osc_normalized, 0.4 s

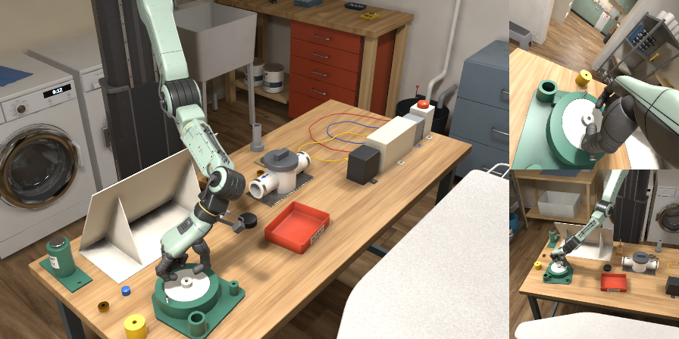R 669 -198 919, -1 -3 -100, -11 -99 3, 22, tips 22 27 129, 22 85 130, 8 52 89, -13 49 79. Base. Camera 1579 -528 1819, -73 43 -53, 51 86 -1

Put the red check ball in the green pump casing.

[0.002, 0.000, 0.160, 0.000, 0.000, 0.000, 0.62, 0.000, 0.000, 0.000, 0.000, 0.000, 0.000, 0.000, 0.000, 0.000, 0.000, 0.000, 0.000, 0.000, 0.000, 0.000]
